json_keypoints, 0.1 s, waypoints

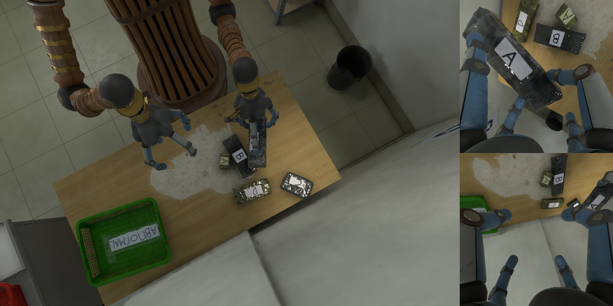R 658 -177 1162, 43 14 -89, 71 56 43, 127, tips 0 -74 179, 74 0 179, 0 73 179, -73 0 179. L 691 123 999, 41 1 -91, -45 -87 -21, 61, tips 0 40 178, 123 0 175, 1 -41 178, -116 0 177. Camera 895 -89 2082, -14 6 -99, 47 88 -1
{"right": {"points": [605.9, -193.8, 1269.2, 605.7, -218.3, 1130.5, 710.2, -136.4, 1194.1], "thumb": [0.0, -73.6, 178.9], "index": [73.8, 0.0, 179.0], "middle": [0.0, 73.2, 179.2], "ring": [-73.2, 0.0, 179.1]}, "left": {"points": [641.4, 122.0, 1108.4, 672.8, 87.7, 990.6, 709.3, 157.8, 1007.7], "thumb": [0.0, 39.8, 178.2], "index": [123.4, 0.0, 174.5], "middle": [0.5, -40.7, 178.4], "ring": [-115.5, 0.0, 177.2]}}

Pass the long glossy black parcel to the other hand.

{"right": {"points": [607.7, -189.3, 1277.3, 607.8, -213.7, 1138.8, 711.7, -131.5, 1202.3], "thumb": [0.0, -73.7, 179.3], "index": [73.6, 0.0, 179.2], "middle": [0.0, 73.6, 179.2], "ring": [-73.6, 0.0, 179.2]}, "left": {"points": [638.7, 118.8, 1127.2, 672.4, 88.2, 1011.2, 711.0, 140.6, 1028.1], "thumb": [0.0, 13.1, 164.8], "index": [128.0, 0.0, 171.9], "middle": [1.2, -0.7, 157.4], "ring": [-116.0, 0.0, 176.9]}}
